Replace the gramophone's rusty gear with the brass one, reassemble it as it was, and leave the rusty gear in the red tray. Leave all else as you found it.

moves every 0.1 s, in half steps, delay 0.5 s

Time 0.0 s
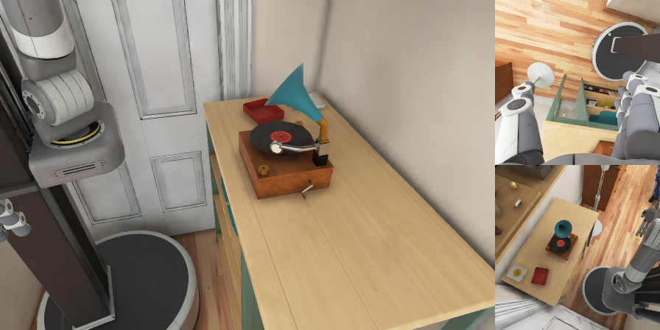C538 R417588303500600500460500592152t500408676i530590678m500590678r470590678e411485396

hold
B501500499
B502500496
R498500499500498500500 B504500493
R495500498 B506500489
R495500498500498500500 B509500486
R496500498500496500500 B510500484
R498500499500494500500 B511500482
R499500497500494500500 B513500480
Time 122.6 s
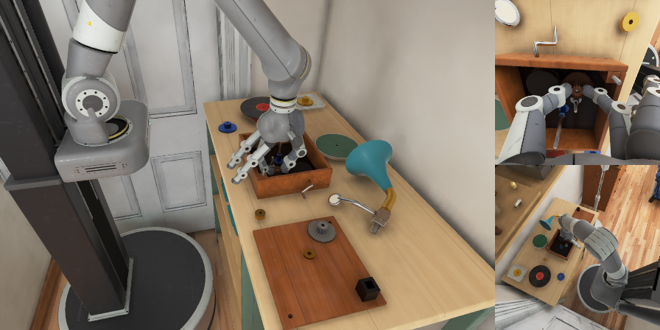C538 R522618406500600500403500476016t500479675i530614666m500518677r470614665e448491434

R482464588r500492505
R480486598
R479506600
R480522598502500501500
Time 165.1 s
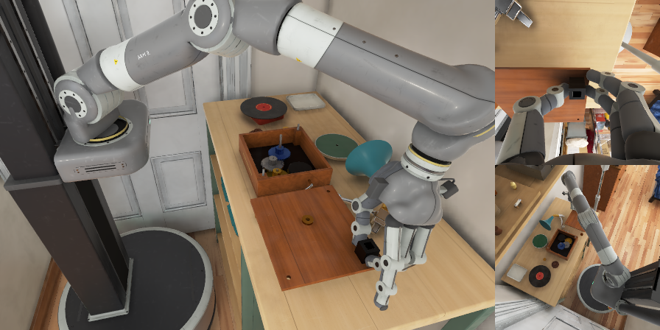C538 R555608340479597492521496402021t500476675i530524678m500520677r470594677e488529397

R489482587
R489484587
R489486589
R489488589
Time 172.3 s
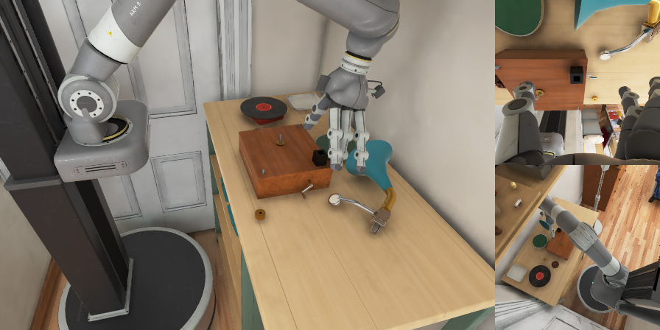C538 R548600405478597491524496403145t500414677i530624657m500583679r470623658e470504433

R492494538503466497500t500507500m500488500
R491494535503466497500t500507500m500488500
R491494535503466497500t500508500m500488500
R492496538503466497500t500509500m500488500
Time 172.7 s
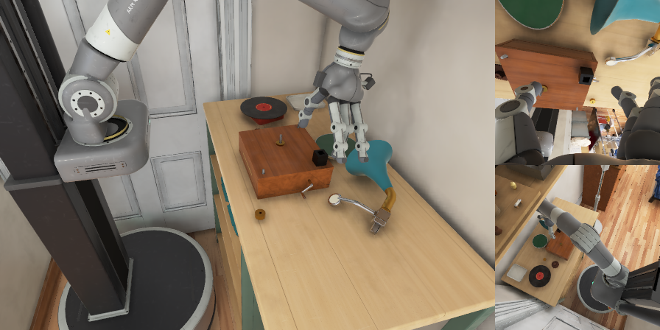C538 R546599412483598488544497410122t500424676i530625657m500570678r470624657e465501434

R493500536503466499500t500509500m500488500
R493502536503466499500t500509500m500488500
R492504538503466497500t500510500m500488500
R493504536503466497500t500510500m500488500
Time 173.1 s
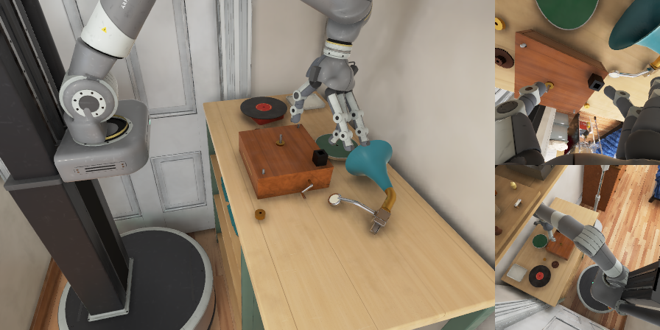C538 R545598419488598487564498423104t500430676i530625657m500557678r470625657e460497435

R493508536504466500500t500510500m500488500
R493510536504466500500t500510500m500495500
R493510536504468500500t500512500m500495500
R493508536504466500500t500512500m500496500
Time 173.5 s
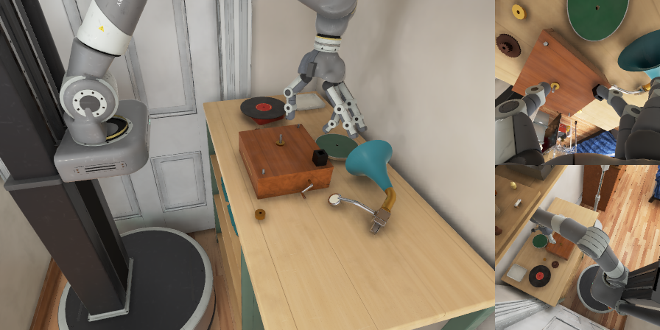C538 R543598429494599486584498445077t500441676i530625657m500542678r470625657e455494436

R493510536504466500500t500512500
R493510536504466500500t500512500
R493508536504466502500t500503499m500495499
R493508536504466502500t500512497i500495504m500480494r500495504
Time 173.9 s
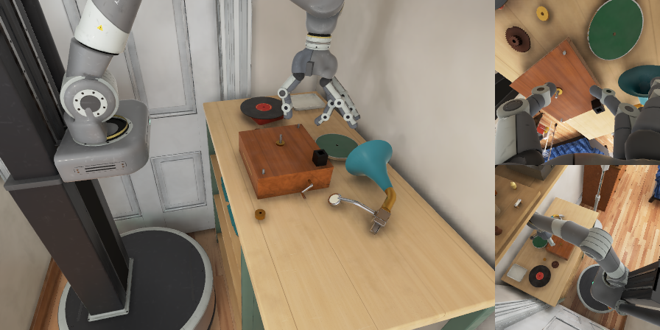C538 R542600436497599488594499466058t500451676i530624657m500532678r470625657e453493436

R492510533504468502500t500503500i500501500m500499500r500501500
R491510535504466502500t500513497i500497503m500487495r500497503
R493510536505466502500t500501501i500502498m500511503r500502498
R494510537505466502500i500501499r500501499
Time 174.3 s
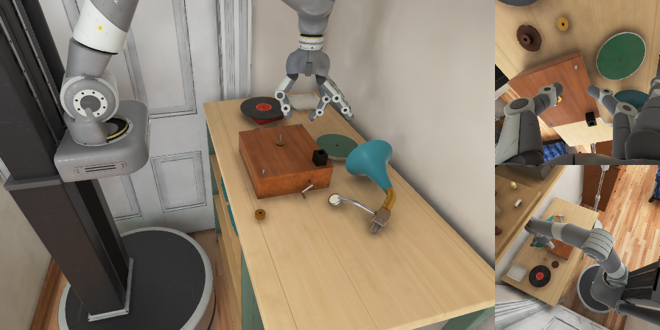C538 R540602445500600491600500496040t500464676i530624657m500528678r470625657e452493436

R495510535504466502500
R493510536504466502500
R492510538504466500500
R493510534504468500500
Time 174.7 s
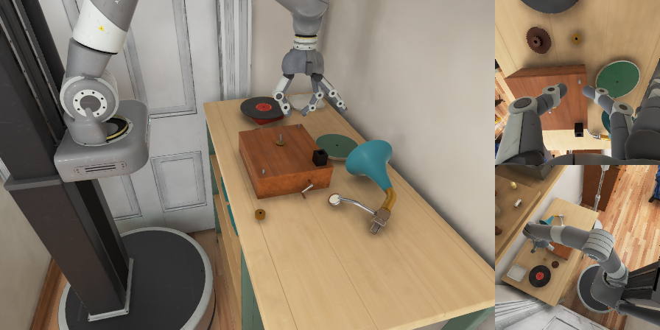C538 R539604452501600493598501519023t500471674i530623658m500518675r470623658e452493436

R493514534504468502500
R493520530504472502500
R496524524504478502500
R497528516504484502500
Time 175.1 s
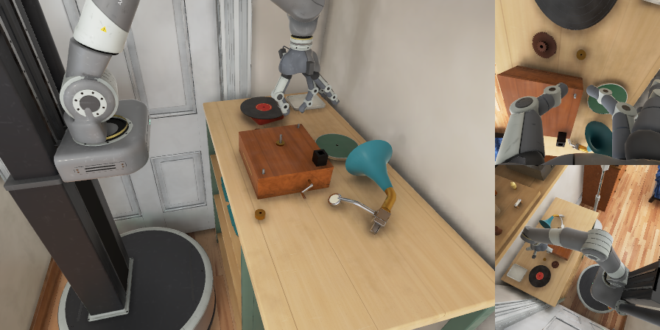C538 R537607460501600496590501544034t500470676i530624657m500528678r470624657e452493437

R498532510502490501500
R498536505500494500500
R498536504
R500532500
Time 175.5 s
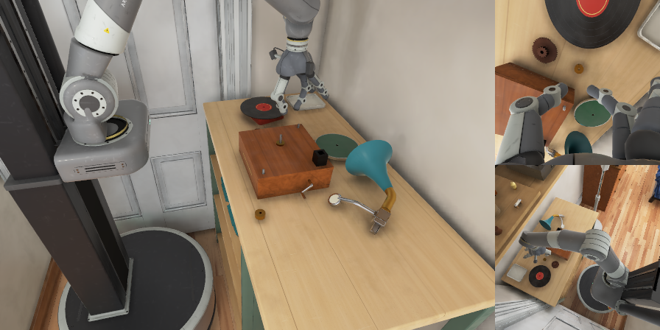C538 R536611468500600499577500563035t500470676i530624657m500528678r470624657e455495438

R500524500
R500514500
hold
hold
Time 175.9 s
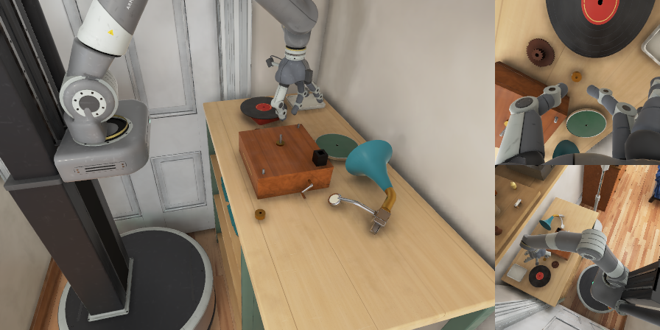C538 R536618470500600500572500569035t500470676i530624657m500528678r470624657e458497439

hold
hold
hold
hold
